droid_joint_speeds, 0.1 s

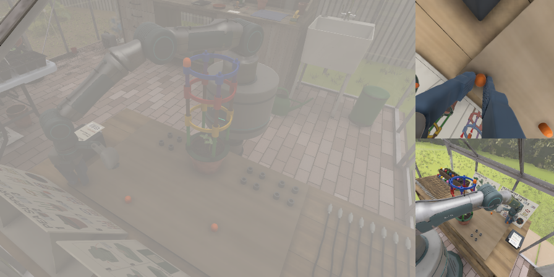R joints 8 77 45 0 58 -51, 771 -99 844, 0 1 -100, -68 73 1, 20. Torso joints 276. Base. Camera 885 570 1533, -57 -49 -66, -68 73 4

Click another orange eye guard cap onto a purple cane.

[0.00, -0.32, 0.37, 0.00, -0.05, 0.00, 1.00, 0.000, 0.000, 0.000, 0.00]
